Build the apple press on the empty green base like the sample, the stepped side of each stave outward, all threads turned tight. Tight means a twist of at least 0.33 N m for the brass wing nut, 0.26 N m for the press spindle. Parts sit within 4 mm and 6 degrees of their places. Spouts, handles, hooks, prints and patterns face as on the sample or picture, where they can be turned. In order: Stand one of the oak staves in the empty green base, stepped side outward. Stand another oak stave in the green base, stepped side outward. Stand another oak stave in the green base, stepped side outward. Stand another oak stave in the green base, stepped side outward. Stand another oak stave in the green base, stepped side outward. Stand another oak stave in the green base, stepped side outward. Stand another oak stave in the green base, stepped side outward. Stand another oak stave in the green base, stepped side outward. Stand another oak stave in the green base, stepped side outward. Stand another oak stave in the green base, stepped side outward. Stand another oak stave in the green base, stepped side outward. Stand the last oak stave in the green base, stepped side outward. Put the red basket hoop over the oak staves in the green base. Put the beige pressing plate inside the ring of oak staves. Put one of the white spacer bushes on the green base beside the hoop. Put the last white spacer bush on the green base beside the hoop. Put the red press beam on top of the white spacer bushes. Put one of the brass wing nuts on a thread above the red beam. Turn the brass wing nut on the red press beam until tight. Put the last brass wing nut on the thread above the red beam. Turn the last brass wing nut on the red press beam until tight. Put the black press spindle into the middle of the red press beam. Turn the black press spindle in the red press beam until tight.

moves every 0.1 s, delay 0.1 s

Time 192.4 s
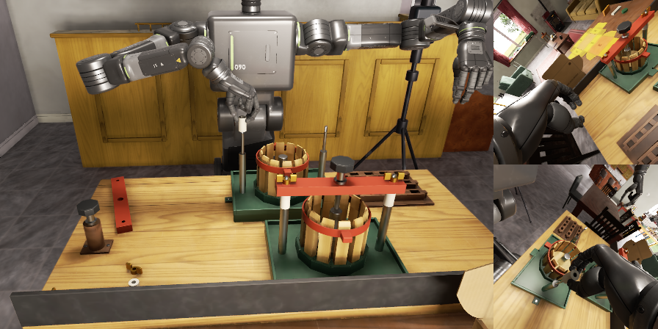C528 R498601512502600503600498507015t515531624i524561625m506561625r490543556l478542551e398570516 L638577491500600500519500598019t515471625i524436626m507436626r490460566l479461560e642554587

hold
Ri499494498m500495498
hold
R499504501
R499511501
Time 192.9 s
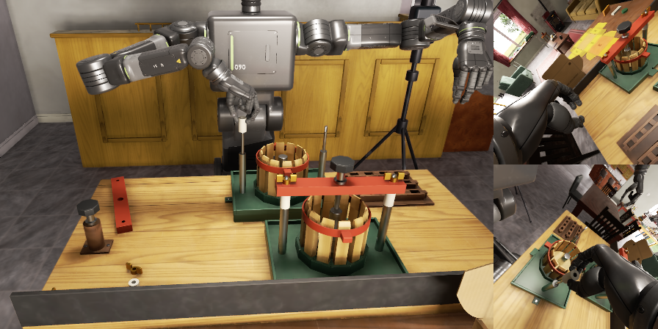C528 R498601512502600503600498507015t515531624i524561625m506561625r490543556l478542551e398570516 L638577491500600500519500598019t515471625i524436626m507436626r490460566l479461560e642554587

R499519500
R499524500
R498527500
R499527501
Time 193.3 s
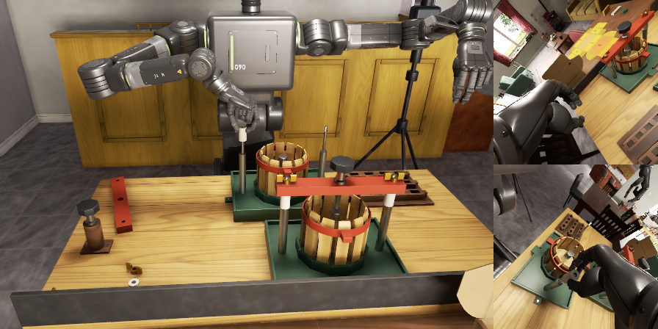C528 R498610512502600504600498507015t515531624i524561625m506561625r490543556l478542551e398574517 L638577491500600500519500598019t515471625i524436626m507436626r490460566l479461560e642554587

R499523500
R499517501
R499510500
hold
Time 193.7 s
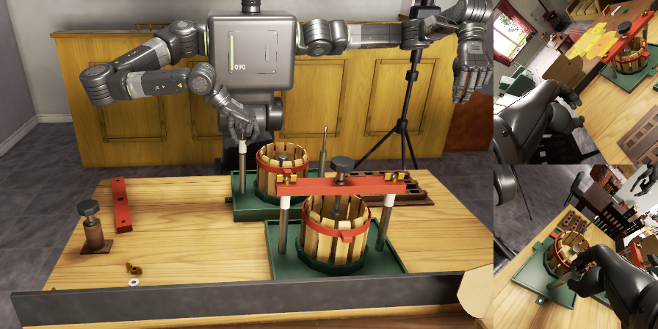C528 R498619512502600504600498507015t515531624i524561625m506561625r490543556l478542551e397579519 L638577491500600500519500598019t515471625i524436626m507436626r490460566l479461560e642554587

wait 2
Rt500505498i499497499m500497499
Rt500501500i500499500m500499500
Rt500499500i500501500m500501500
Rt500499500i500502500m500502500
Rt500499500i500503500m500503500
